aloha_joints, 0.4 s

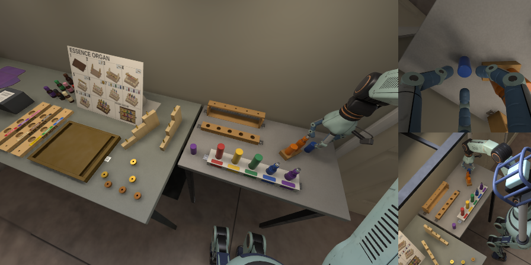R joints 24 22 92 5 57 -119, 459 -206 84, -1 0 -100, -6 100 0, 41, tips 0 -29 146, 25 14 146, -25 14 146. Torso joints 205. Base. Camera 49 222 594, 58 10 -81, 16 -99 0
[0.416, 0.393, 1.604, 0.083, 0.990, -2.083, 0.29, 0.000, -0.029, 0.146, 0.025, 0.014, 0.146, -0.025, 0.014, 0.146, 0.205, 0.000, 0.000, 0.000]

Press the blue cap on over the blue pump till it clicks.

[0.414, 0.397, 1.613, 0.081, 0.973, -2.081, 0.29, 0.000, -0.029, 0.146, 0.025, 0.015, 0.146, -0.025, 0.014, 0.146, 0.205, 0.000, 0.000, 0.000]
